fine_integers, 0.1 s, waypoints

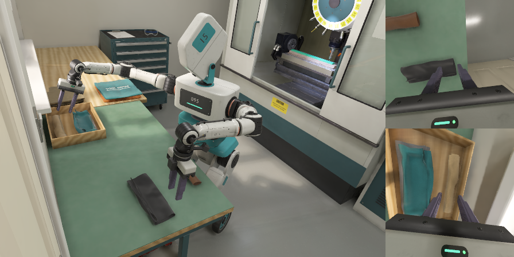R 523 -617 120, 36 -16 -92, 84 -37 39, 51. L 607 253 122, 7 -7 -100, 39 92 -4, 50. Base. Camera 1191 687 837, -72 -47 -51, -59 80 8
52297,-61733,11981,23356,15244,3124,5121,60695,25326,12230,6149,29973,-815,4970,0,0,0

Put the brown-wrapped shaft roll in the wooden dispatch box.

51816,-60591,12200,23364,15243,3139,5121,60693,25327,12232,6085,29964,-803,4970,-80,0,0
